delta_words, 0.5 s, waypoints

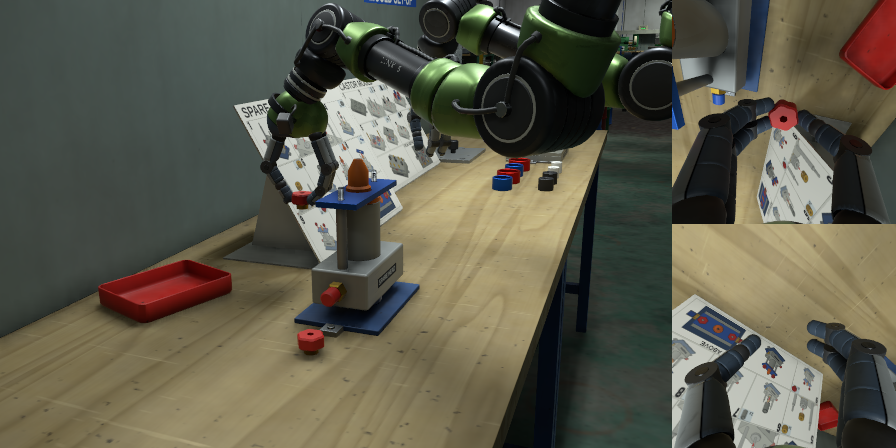R 161 190 1229, 0 100 -1, 34 -1 -94, 51, tips 0 -35 145, 12 33 147, -12 33 147. L -57 223 996, 2 100 -1, -96 2 27, 24, tips 0 22 145, 12 -19 146, -12 -18 147. Base. Camera 365, -1 26 96, 100 3 0

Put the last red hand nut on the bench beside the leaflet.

R right 0 open 1t500500500i500500500m500500500 L left 14 down 94 away 6 tipleft 1 close 15t500490497i500508497m500509497 B500500500
